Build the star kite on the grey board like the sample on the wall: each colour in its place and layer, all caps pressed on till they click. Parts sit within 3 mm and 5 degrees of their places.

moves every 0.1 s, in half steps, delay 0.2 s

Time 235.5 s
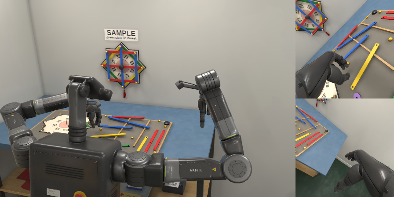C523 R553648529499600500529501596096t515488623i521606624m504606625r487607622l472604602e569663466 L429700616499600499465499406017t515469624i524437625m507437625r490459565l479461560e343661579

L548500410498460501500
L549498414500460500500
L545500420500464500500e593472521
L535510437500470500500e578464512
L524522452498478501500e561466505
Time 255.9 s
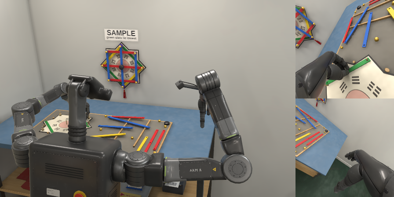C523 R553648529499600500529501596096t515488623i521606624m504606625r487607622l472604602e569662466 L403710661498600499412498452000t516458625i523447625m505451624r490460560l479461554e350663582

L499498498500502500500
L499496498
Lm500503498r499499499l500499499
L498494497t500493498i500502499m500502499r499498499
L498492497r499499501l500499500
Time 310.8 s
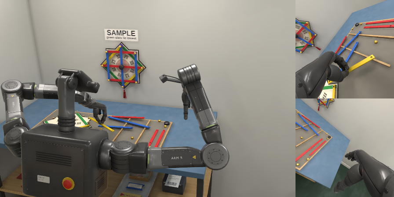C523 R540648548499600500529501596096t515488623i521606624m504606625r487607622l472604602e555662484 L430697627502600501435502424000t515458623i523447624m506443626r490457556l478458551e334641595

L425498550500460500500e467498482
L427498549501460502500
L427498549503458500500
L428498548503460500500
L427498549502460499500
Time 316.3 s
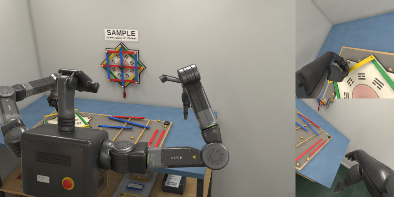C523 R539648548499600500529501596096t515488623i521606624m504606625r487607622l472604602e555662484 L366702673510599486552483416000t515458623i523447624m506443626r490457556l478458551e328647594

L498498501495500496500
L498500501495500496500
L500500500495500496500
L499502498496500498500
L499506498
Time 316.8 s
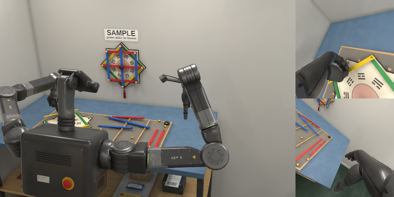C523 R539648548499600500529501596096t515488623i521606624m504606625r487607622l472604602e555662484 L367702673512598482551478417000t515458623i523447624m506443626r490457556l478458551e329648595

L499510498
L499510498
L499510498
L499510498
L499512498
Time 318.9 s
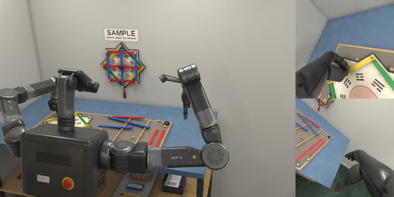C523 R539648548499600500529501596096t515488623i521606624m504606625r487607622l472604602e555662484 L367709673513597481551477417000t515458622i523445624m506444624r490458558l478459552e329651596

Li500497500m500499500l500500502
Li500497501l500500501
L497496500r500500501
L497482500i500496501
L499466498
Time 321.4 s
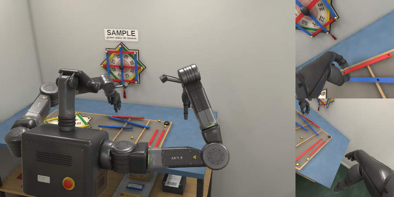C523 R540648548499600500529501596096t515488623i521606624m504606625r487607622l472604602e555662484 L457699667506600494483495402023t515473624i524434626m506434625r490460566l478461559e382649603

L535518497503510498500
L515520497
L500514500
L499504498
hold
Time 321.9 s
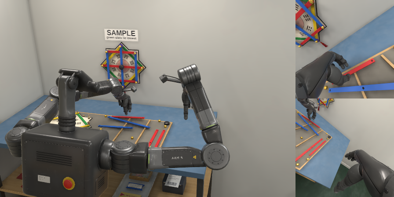C523 R540648548499600500529501596096t515488623i521606624m504606625r487607622l472604602e555662484 L467703666507600496475497403023t515473624i524434626m506434625r490460566l478461559e389652602

hold
L496506498
L495514496
L495520496
L496520498
L497516500
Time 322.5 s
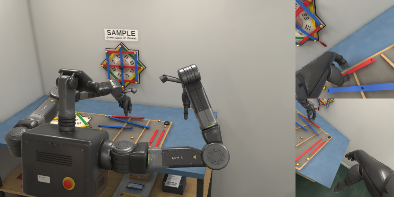C523 R540648548499600500529501596096t515488623i521606624m504606625r487607622l472604602e555662484 L467706666507600496475498403023t515473624i524434626m506434625r490460566l478461559e388654602

L497510500
hold
L498500497
hold
Lt500495500i500507499m500504500
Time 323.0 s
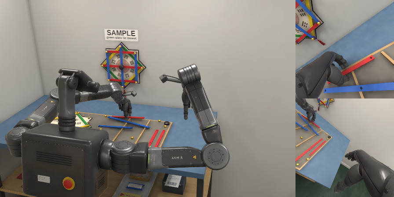C523 R540648548499600500529501596096t515488623i521606624m504606625r487607622l472604602e555662484 L467709666507600496475498403023t515473624i524434626m506434625r490460566l478461559e388655603

hold
Li500506500m500505500
Lt500496500i500504500m500505500
Li500504500m500505500
Lt500497500i500506500m500505500
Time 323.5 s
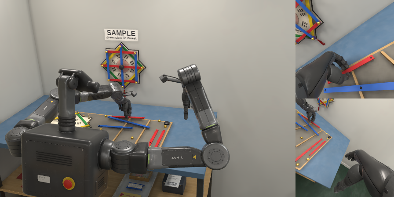C523 R540648548499600500529501596096t515488623i521606624m504606625r487607622l472604602e555662484 L466709666507600496475498403013t515468624i524441625m506439625r490460566l478461559e388655603

Lt500499500i500501500m500501500
Lt500495499i499502499m500501499r500500499l500500499
Lt500492497i499502498m500502498r500500497l501500497
Lt500491498i499504499m500504499
Li499504499r500500497
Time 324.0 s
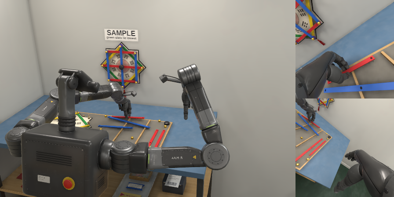C523 R540648548499600500529501596096t515488623i521606624m504606625r487607622l472604602e555662484 L466709666507600496475498403008t515466624i524444625m506442625r490460565l478461558e388655603

L497498500m500503499r500500497l500499498
L499498498
L499498498r500499498l500499498
L499490498i500502499r500499498
L496476498t501495498m500502499r500499498l500499498
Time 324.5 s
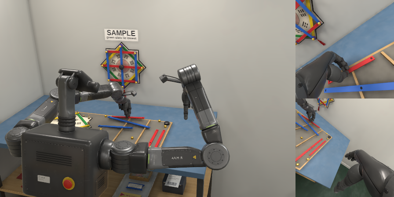C523 R540648548499600500529501596096t515488623i521606624m504606625r487607622l472604602e555662484 L467709666507600496475498403000t515461623i523447625m506445624r490460561l479460555e388655603

L496468498i500502499m500503499r500499497l500499498
L496468498t501495498l500499498
L499478498r500499498l500499498
L499488498r500499498
L497494500
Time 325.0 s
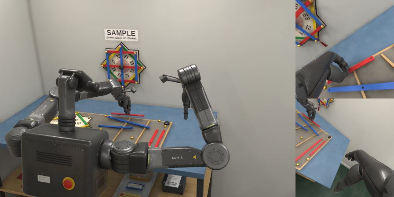C523 R540648548499600500529501596096t515488623i521606624m504606625r487607622l472604602e555662484 L466703666507600496475498403000t515460623i523449624m507444625r490458558l478458552e388653602

hold
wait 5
L496498498
hold
hold
hold
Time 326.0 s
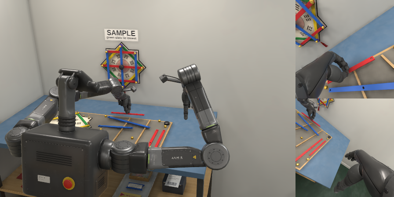C523 R540648548499600500529501596096t515488623i521606624m504606625r487607622l472604602e555662484 L466703666507600496475498403000t515460623i523449624m507444625r490457556l478458551e388653602

L496482498
L492468499e502480496
L476464501
L455474503503500500500
L428488506503498500500
L405494510503498500500
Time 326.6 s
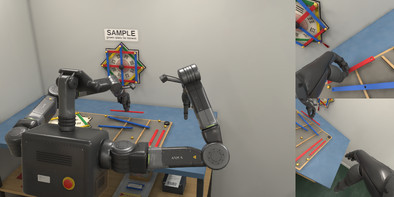C523 R540648547499600500529500596096t515488623i521606624m504606625r487607622l472604602e555662484 L463698666507600496475498403000t515460623i523449624m507444625r490457556l478458551e384649602

L391498511503498500500e400490506
L385496510e398490500
L385496510503500500500e401492493
L384498511503500500500
L382498512504498502500
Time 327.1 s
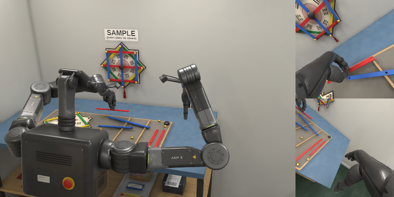C523 R539648548499600500529501596096t515488623i521606624m504606625r487607622l472604602e555662484 L439697669507600499476501403000t515460623i523449624m507444625r490457556l478458551e359646603

L381498510504498502500
L383498509503498500500e412508475
L384498511503500500500e420504472
L387500511503498500500
L391500511503498500500
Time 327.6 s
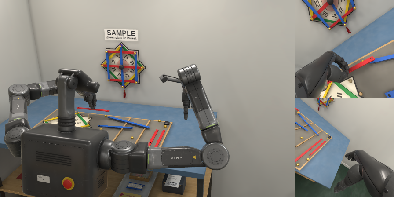C523 R540648548499600500529501596096t515488623i521606624m504606625r487607622l472604602e555662484 L412697672506600503477504403000t515460623i523449624m507444625r490457556l478458551e339647599

L407502509503498500500
L428508506
L460514502501500502500
L481518501
L494514499
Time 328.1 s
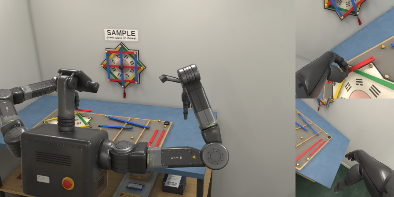C523 R539648548499600500529501596096t515488623i521606624m504606625r487607622l472604602e555662484 L388698674506600505479506403000t515460623i523449624m507444625r490457556l478458551e323651592

L499506498
L499500498
hold
hold
hold
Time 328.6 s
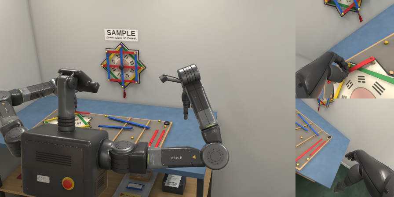C523 R539648548499600500529501596096t515488623i521606624m504606625r487607622l472604602e555662484 L385701675505600505479506403000t515460623i523449624m507444625r490457556l478458551e322652592

hold
hold
L502496499
hold
hold
L499498498
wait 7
L499498498502500499500
L499500498503500498500
L498500497504502495500
L496500498
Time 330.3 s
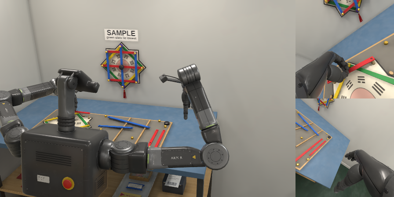C523 R539648548499600500529501596096t515488623i521606624m504606625r487607622l472604602e555662484 L386701675505600505479506403000t515460623i523449624m507444625r490457556l478458551e322652592

L496504498
L499508498502500499500
L499510498
L499510498
L499510498e505496504
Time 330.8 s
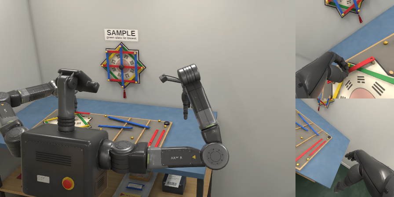C523 R539648548499600500529501596096t515488623i521606624m504606625r487607622l472604602e555662484 L386702675507599507478509403000t515460623i523449624m507444625r490457556l478458551e321653591

L499512498
L499512498
L499512498
L499506498
hold
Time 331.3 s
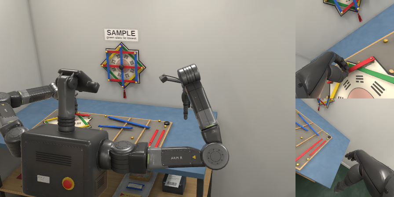C523 R539648548499600500529501596096t515488623i521606624m504606625r487607622l472604602e555662484 L386706675508599507478509403000t515460623i523449624m507444625r490457556l478458551e321654591

hold
hold
Lt500499500i500498501m500501499r500500502l501501501
Lt500506501i501492502m500496500r500502506l501501503
Lt500510501i501489501m500493500r500502505l501502507
Li500490501m500492501r500502507
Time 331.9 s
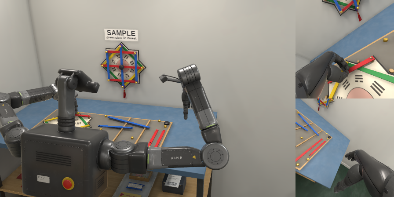C523 R539648548499600500529501596096t515488623i521606624m504606625r487607622l472604602e555662484 L386707675508599508478509403000t515460623i523448624m507444625r490458557l478459552e321654591

Lt500506501l500501504
Lm500498500r500500502l500501502
Lr500500501
L499496498l500500501
L499482498r500500501
L500466497
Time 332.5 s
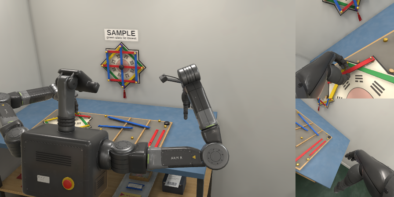C523 R539648548499600500529501596096t515488623i521606624m504606625r487607622l472604602e555662484 L386707675508599508478509403019t515470625i523436626m507436625r490460565l479461559e321654591

L512460489500504500500
L529464479498512501500t500502500i500498500m500498500
L552478462498522501500
L572490450498530501500
L587498439498534501500e520488510
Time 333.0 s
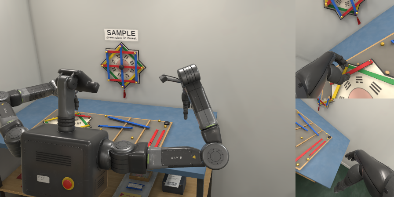C523 R539648548499600500529501596096t515488623i521606624m504606625r487607622l472604602e555662484 L388700673508599507475509404020t515471625i523436626m507436625r490460566l479461560e321652591

L593498434498538501500
L595496433500540503500
L596498432498540504500
L596498432497538502500e543492521
L595498433498538501500e548492522
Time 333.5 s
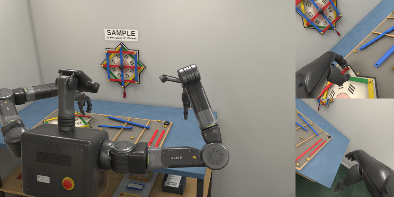C523 R540648548499600500529501596096t515488623i521606624m504606625r487607622l472604602e555662484 L410699658507600504447507415023t515472625i523434626m507434625r490460566l479461560e326650594

L595498433498538501500e554494523
L596498432500540503500e559498523
L596498432500540503500e564500523
L596498432500538503500e570498521
L595496433498538501500e573498518
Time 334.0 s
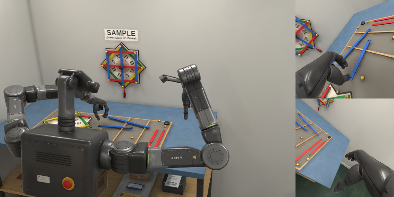C523 R540648548499600500529501596096t515488623i521606624m504606625r487607622l472604602e555662484 L435699641505600500422504438023t515472625i523434626m507434625r490460566l479461560e339649599

L593498431498538501500
L595498433501538502500
L596498432501540502500
L596496432501540502500e594508506
L593498431501538502500e594510500
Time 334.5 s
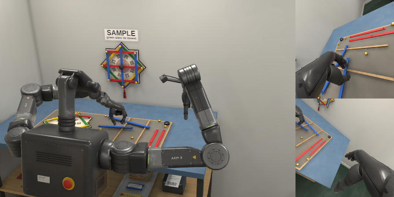C523 R540648548499600500529501596096t515488623i521606624m504606625r487607622l472604602e555662484 L459699624502600499405501467023t515472625i523434626m507434625r490460566l479461560e358649604

L593496431501538502500e600510494
L593498431501538502500e605516487
L593498434501538502500e605518480
L585500440501536502500e600518474
L569512449501528502500
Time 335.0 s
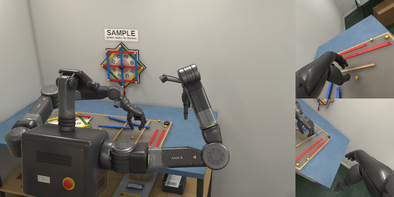C523 R540648548499600500529501596096t515488623i521606624m504606625r487607622l472604602e555662484 L486699606499600499400499505023t515472625i523434626m507434625r490460566l479461560e387652602

L549522462502520499500
L525528479502512499500
L508524491
L500516497
hold
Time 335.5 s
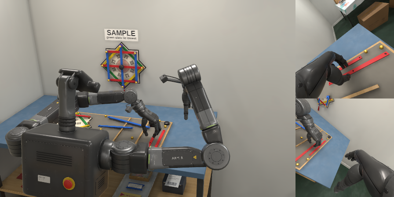C523 R540649548499600500529501596096t515488623i521606624m504606625r487607622l472604602e555662484 L500703596498600501403498524023t515472625i523434626m507434625r490460566l479461560e400657599

hold
hold
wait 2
L496496501
hold
hold
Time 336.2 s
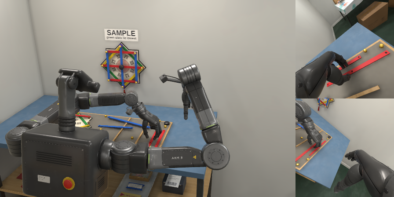C523 R540648548499600500529501596096t515488623i521606624m504606625r487607622l472604602e555662484 L500706596498600501403498524023t515472625i523434626m507434625r490460566l479461560e401658598

hold
L498506497
L498514497
L496520498
L497520500
L497516500
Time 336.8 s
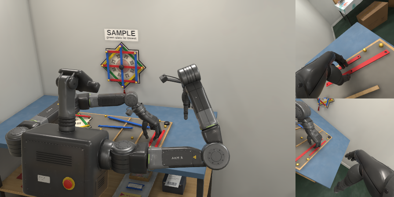C523 R540648548499600500529501596096t515488623i521606624m504606625r487607622l472604602e555662484 L500708596498600501403498524023t515472625i523434626m507434625r490460566l479461560e400660599

L499510498
L499504498
hold
hold
Lt500496500i500503500m500503500
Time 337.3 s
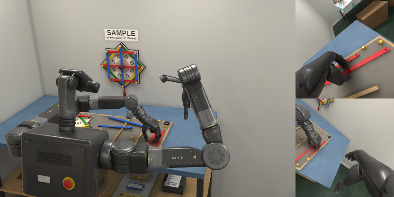C523 R540648548499600500529501596096t515488623i521606624m504606625r487607622l472604602e555662484 L500711596498600501403498524023t515472625i523434626m507434625r490460566l479461560e400661599

Lt500494500i500505500m500505500
Lt500494500i500506500
Lt500495500i500506500m500505500
Lt500495500i500506500m500505500
Lt500495500i500507500m500505500
